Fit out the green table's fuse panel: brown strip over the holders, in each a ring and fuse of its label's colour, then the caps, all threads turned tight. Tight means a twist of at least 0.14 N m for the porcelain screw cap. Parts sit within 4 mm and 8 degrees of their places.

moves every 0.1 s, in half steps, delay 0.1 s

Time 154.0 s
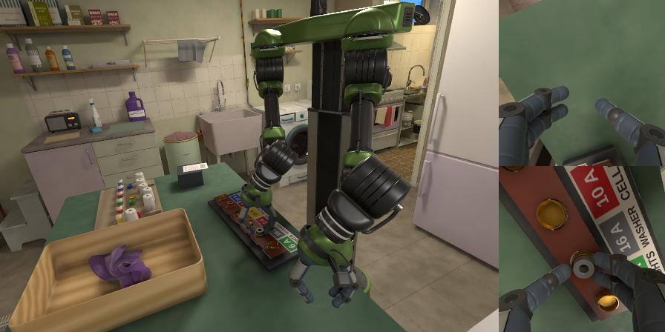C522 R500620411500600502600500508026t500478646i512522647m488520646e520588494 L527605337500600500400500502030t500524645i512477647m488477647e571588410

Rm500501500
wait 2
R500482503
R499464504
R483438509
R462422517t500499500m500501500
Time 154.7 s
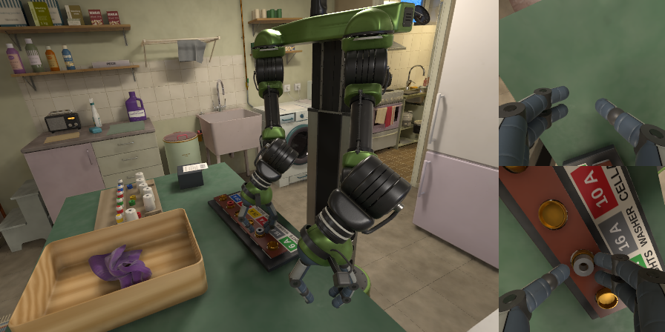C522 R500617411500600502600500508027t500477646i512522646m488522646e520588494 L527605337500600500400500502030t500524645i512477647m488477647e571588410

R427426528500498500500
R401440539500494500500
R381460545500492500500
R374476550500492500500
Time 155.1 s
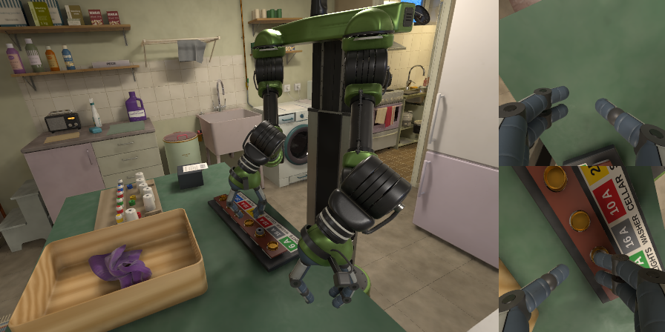C522 R490606415500600502600500509028t500477646i512522646m488522646e516587493 L528605337500600500400500502030t500524645i512477647m488477647e571588410

R372484550500492500500
R372488550500492500500
R370488548499492501500
R370490551499494501500
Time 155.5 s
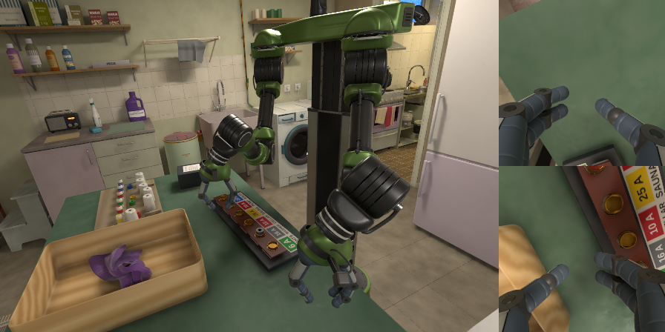C522 R468602422501600502599499514029t500477646i512522646m488522646e506588497 L527605337500600500400500502030t500524645i512477647m488477647e571588410

R370490551499494501500
R370490551499494501500
R370488548499492501500
R372488550500492500500
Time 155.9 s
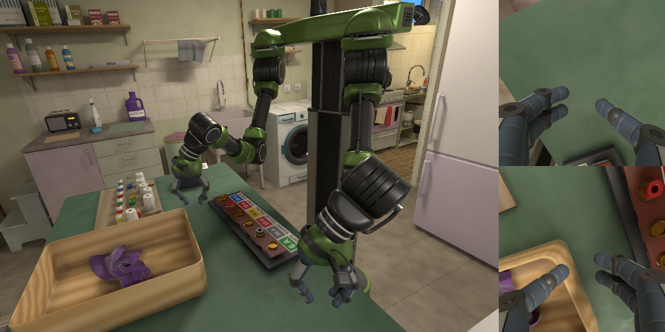C522 R446601430501600502598499518029t500477646i512522646m488522646e496588500 L527605337500600500400500502030t500524645i512477647m488477647e571588410

R372490550500492500500
R372490550499494501500
R370490548499494501500
R370488551499492501500
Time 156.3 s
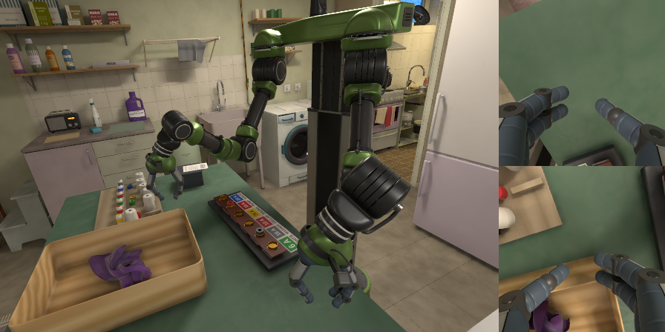C522 R424599438501600502597499522029t500476646i512522646m488522646e486585503 L527605337500600500400500502030t500524645i512477647m488477647e571588410

R370488551499492501500
R370490551499492501500
R372490550499494501500
R372492550499492501500
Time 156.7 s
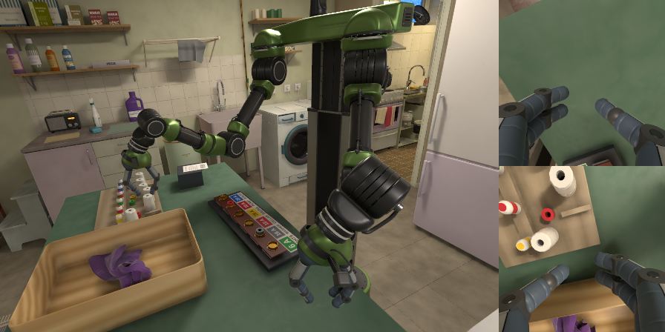C522 R402598446501600501596499527029t500476646i512522646m488522646e474580505 L527605337500600500400500502030t500524645i512477647m488477647e571588410

R372502550499492501500
R379516548497492500500
R400542540
R427562531499496501500
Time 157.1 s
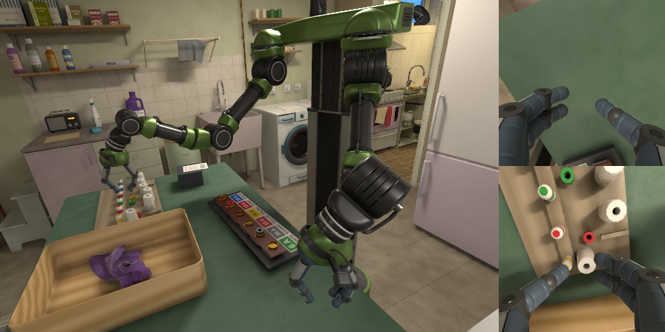C522 R380598454501600501595499531029t500476646i512522646m488522646e462571508 L527605337500600500400500502030t500524645i512477647m488477647e571588410

R458566518
R483554509
R496532504
hold
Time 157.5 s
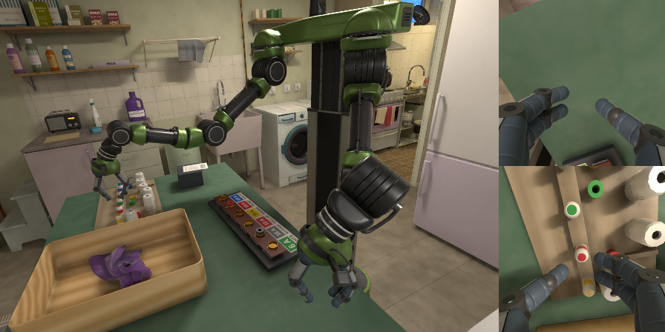C522 R370608458501600501594499533029t500476646i512522646m488522646e458568510 L527605337500600500400500502030t500524645i512477647m488477647e571588410

hold
R503500503
hold
hold
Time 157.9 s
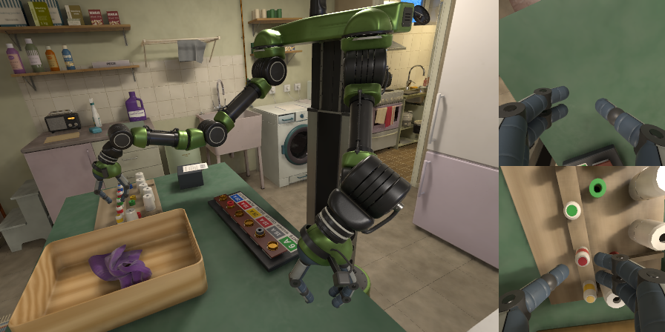C522 R370610458500600501595500533029t500476646i512522646m488522646e458568511 L527605337500600500400500502030t500524645i512477647m488477647e571588410

R500510500
R500524497499500499500
R501542499
R501550499t500503500i500497500m500497500
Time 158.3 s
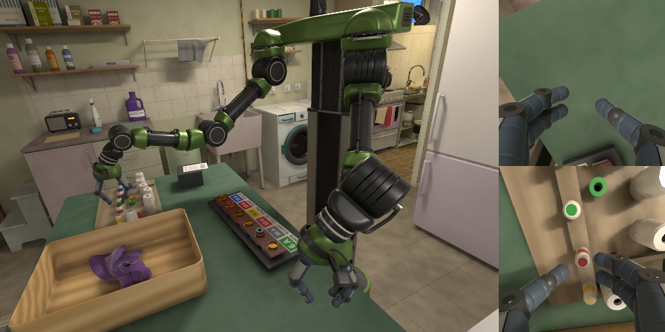C522 R370612457500600501595499533029t500476646i512522646m488522646e458568511 L527605337500600500400500502030t500524645i512477647m488477647e571588410

R503548503t500504499i500498500m500498500
R503538503t500503500i500497500m500497500
Rt500503499
R503510503t500506498i500496499m500496499
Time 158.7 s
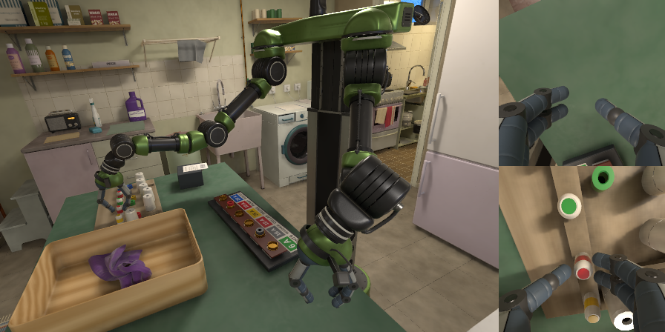C522 R370620457501600500595499533023t500480645i512520646m488520646e458569511 L527605337500600500400500502030t500524645i512477647m488477647e571588410

Rt500500501i500499500m500499500
Rt500502501i500497500m500497500
R500498503t500502501i500496500m500496500
Rt500505500i500496500m500496500
